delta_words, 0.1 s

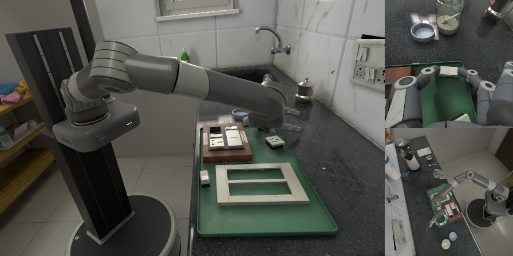R 242 410 767, 20 64 74, 98 -7 -21, 41, tips 0 -33 176, 30 123 158, 0 31 178, -30 123 158. Base. Camera 444, -4 46 88, 100 9 0

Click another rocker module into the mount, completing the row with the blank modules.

R up 10 close 16t500517495i500492507m500473491r500491507
